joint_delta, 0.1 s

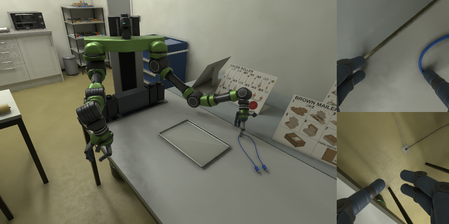R joints -1 78 35 21 -109 104, 787 -219 847, -4 -34 -94, -10 -93 35, 22, tips 0 -20 145, 12 19 147, -12 18 147. L joints 43 53 66 33 -98 128, 605 641 738, -5 2 -100, 94 -33 -5, 86, tips 0 55 145, 12 -48 147, -12 -49 146. Torso joints 290. Base. Camera 1487 -92 1479, -83 23 -51, 26 97 3

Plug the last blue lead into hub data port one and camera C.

R500500499500500500500t500500500i500499500m500500500 L499501497498501499501t500500501i500500500m500500500 B500500500
